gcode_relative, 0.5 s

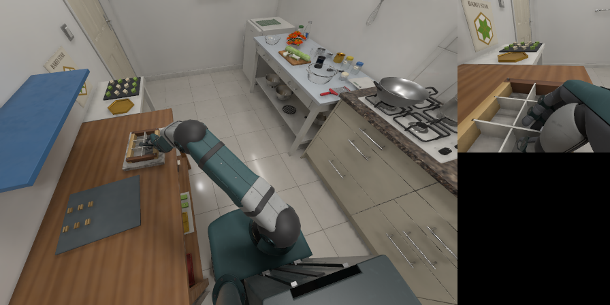R 661 476 49, 10 69 -71, 99 -12 3, 15, tips 15 32 124, 24 62 126, 6 62 126. Base. Camera 11 155 753, 56 -15 -81, -25 -97 0

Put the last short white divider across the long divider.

G91 G1 X0.2 Y-0.6 Z34.2 A0.0 B0.0 C0.0 S14.5
